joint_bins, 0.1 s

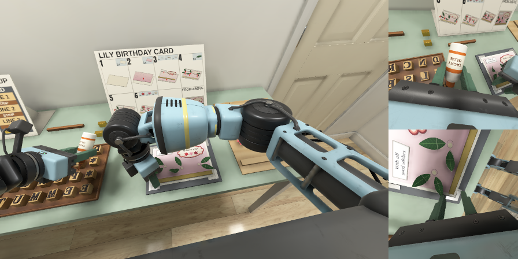R joints 106 -3 -89 83 -92 96 -36, 401 84 29, -18 -9 -98, -82 -53 20, 36. L joints 96 78 -79 136 46 -47 47, 487 261 110, 67 -33 -66, -43 -90 1, 33. Torso joints 384. Base. Head -10 49. Camera 199 -14 478, 64 -12 -76, -18 -98 0

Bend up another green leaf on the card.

129 129 129 129 129 129 128 84 128 128 128 128 128 128 128 54 128 128 128 128 128 128
